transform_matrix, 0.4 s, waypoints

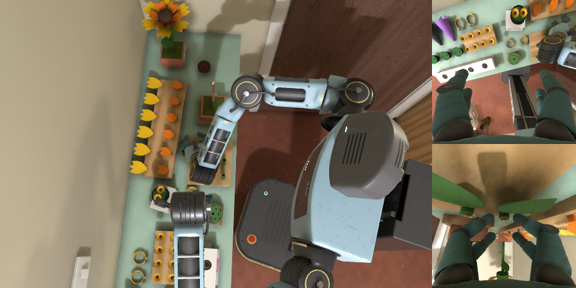R 491 -102 38, 39 -62 -68, 83 56 -4, 29, tips 19 -23 131, 19 22 131, -19 23 131, -19 -23 131. L 367 185 336, 0 0 -100, 0 -100 0, 112, tips 19 66 131, 19 -66 131, -19 -66 131, -19 66 131. Base. Camera 288 254 1284, 9 -28 -95, -94 -33 0
right matrix: -0.404 0.829 0.386 0.491 0.552 0.558 -0.620 -0.102 -0.729 -0.037 -0.683 0.038; gripper: 0.029; thumb: 0.019 -0.023 0.131; index: 0.019 0.022 0.131; middle: -0.019 0.023 0.131; ring: -0.019 -0.023 0.131
left matrix: 1.000 0.000 -0.002 0.367 0.000 -1.000 -0.001 0.185 -0.002 0.001 -1.000 0.336; gripper: 0.112; thumb: 0.019 0.066 0.131; index: 0.019 -0.066 0.131; middle: -0.019 -0.066 0.131; ring: -0.019 0.066 0.131
base: 0.000 0.000 0.000

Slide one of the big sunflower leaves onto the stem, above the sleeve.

right matrix: -0.405 0.828 0.388 0.491 0.552 0.560 -0.618 -0.101 -0.729 -0.036 -0.684 0.037; gripper: 0.014; thumb: 0.019 -0.011 0.131; index: 0.019 0.011 0.131; middle: -0.019 0.012 0.131; ring: -0.019 -0.012 0.131
left matrix: 1.000 0.000 -0.001 0.367 0.000 -1.000 -0.001 0.185 -0.001 0.001 -1.000 0.336
